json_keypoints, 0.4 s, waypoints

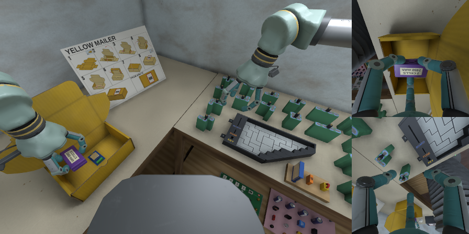R 490 -207 170, 0 20 -98, -98 18 3, 67, tips 0 -42 146, 36 21 147, -36 21 146. L 293 318 115, 0 1 -100, 11 99 1, 43, tips 0 27 145, 23 -8 144, -33 -19 147. Base. Head 0 48. Camera 104 1 517, 67 0 -75, 0 -100 0
{"right": {"points": [489.3, -231.1, 287.5, 532.6, -214.5, 168.5, 446.9, -198.6, 171.5], "thumb": [0.0, -42.1, 146.5], "index": [36.0, 20.5, 146.6], "middle": [-35.7, 20.7, 146.4]}, "left": {"points": [294.0, 316.5, 234.9, 296.9, 349.3, 115.2, 290.0, 286.3, 114.6], "thumb": [0.0, 26.7, 144.8], "index": [22.5, -7.9, 143.9], "middle": [-33.3, -19.2, 147.2]}, "base": [0.0, 0.0, 0.000], "head": [0.001, 0.839]}

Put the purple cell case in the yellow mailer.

{"right": {"points": [489.3, -231.1, 287.6, 532.7, -214.4, 168.6, 446.6, -198.4, 171.7], "thumb": [0.0, -41.6, 146.8], "index": [36.7, 21.2, 146.6], "middle": [-36.0, 20.9, 146.4]}, "left": {"points": [292.7, 317.1, 150.6, 294.3, 341.5, 30.6, 290.9, 293.3, 30.5], "thumb": [0.0, 22.8, 143.5], "index": [13.8, -10.7, 141.9], "middle": [-15.8, -7.9, 141.2]}, "head": [-0.001, 0.838]}
